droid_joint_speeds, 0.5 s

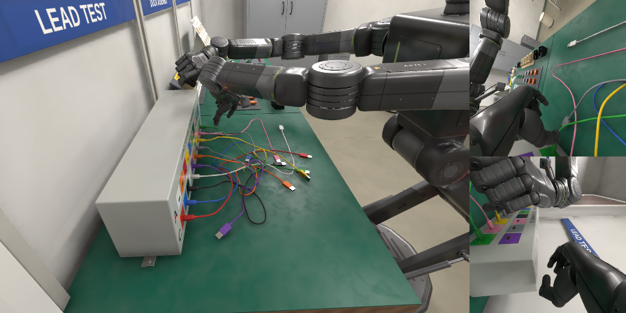R joints 82 40 -70 59 144 -39 -122, 734 -198 173, 80 29 -52, -9 92 38, 6, tips 17 31 106, 18 62 108, 6 43 74, -10 40 66, -21 39 59. L joints 91 -6 -90 38 125 -64 -102, 589 -150 64, 33 -25 -91, 61 80 0, 36, tips 15 -13 124, 15 -84 125, 7 -43 74, -10 -40 66, -21 -39 59. Torso joints 222. Base. Camera 572 622 431, -2 -83 -56, -100 4 -2

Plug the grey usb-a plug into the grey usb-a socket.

[0.00, 0.00, 0.00, 0.00, 0.00, 0.00, 0.00, 0.94, 0.000, 0.000, 0.000, 0.000, 0.000, 0.000, 0.000, 0.000, 0.000, 0.000, 0.000, 0.000, 0.000, 0.000, 0.000, -0.04, -0.05, 0.01, -0.10, -0.01, -0.01, -0.06, 0.93, 0.002, -0.031, -0.006, 0.002, 0.041, -0.006, 0.000, 0.000, 0.000, 0.000, 0.000, -0.002, 0.000, 0.000, -0.002, 0.000, 0.000, 0.000, 0.000]
